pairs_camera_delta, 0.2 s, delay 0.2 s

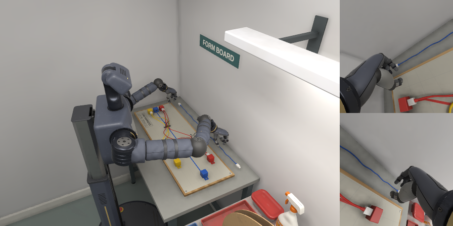R 317 193 1569, 14 92 36, 91 -26 32, 13, tips 15 27 124, 15 67 126, 6 43 74, -10 40 66, -21 39 59. L 18 -98 2011, 3 77 64, -85 35 -38, 13, tips 15 -27 124, 15 -67 125, 6 -43 74, -10 -40 66, -21 -39 59. Base. Camera 1148, -4 -82 -57

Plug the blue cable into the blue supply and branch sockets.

R: position x=+18 y=+16 z=-8 rotation rx=+0.9 ry=-0.5 rz=+0.6 thumb thumb_x=+0 thumb_y=-1 thumb_z=+0 index index_x=+0 index_y=-1 index_z=+0 middle middle_x=+0 middle_y=+0 middle_z=+0 ring ring_x=+0 ring_y=+1 ring_z=-1 little little_x=+1 little_y=+0 little_z=-1 | L: position x=+13 y=-3 z=+18 rotation rx=+0.2 ry=+0.5 rz=+1.0 grip=+1 thumb thumb_x=+0 thumb_y=+0 thumb_z=+0 index index_x=+0 index_y=-1 index_z=+0 middle middle_x=+0 middle_y=+0 middle_z=+0 ring ring_x=+0 ring_y=+0 ring_z=+0 little little_x=+0 little_y=+0 little_z=+0 | base forward=+0 left=+0 turn_left=+0.0
